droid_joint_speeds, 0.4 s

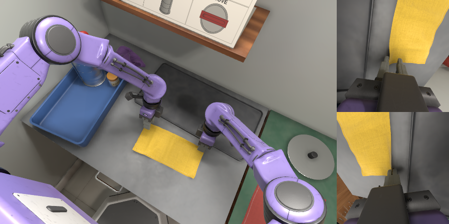R joints 81 11 58 61 -46 -82 -31, 503 -93 25, -27 -4 -96, 95 14 -27, 2. L joints 100 10 28 78 -24 -55 -35, 469 145 29, -27 -4 -96, -95 -14 28, 24. Torso joints 831. Base. Camera 219 -79 798, 40 22 -89, 55 -84 4

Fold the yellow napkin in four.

[0.00, 0.00, 0.00, 0.00, 0.00, 0.00, 0.00, 1.00, 0.19, 0.03, -0.01, 0.12, 0.07, -0.06, 0.09, 0.53, 0.000, 0.000, 0.000, 0.000]
